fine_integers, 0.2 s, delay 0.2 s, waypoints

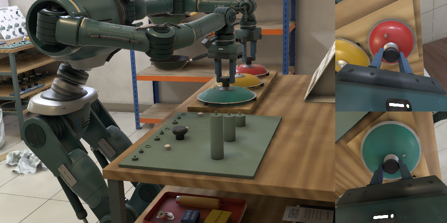R 461 134 90, 0 -1 -100, -96 28 0, 40. L 457 525 89, 1 -1 -100, 53 85 0, 40. Base. Camera 881 -1473 461, -35 89 -28, 93 35 -6
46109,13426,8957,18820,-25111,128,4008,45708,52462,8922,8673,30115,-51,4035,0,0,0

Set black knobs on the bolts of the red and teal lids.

46106,13400,8764,5449,-31040,166,3011,45701,52455,8726,20798,23423,-43,3037,23,-32,0
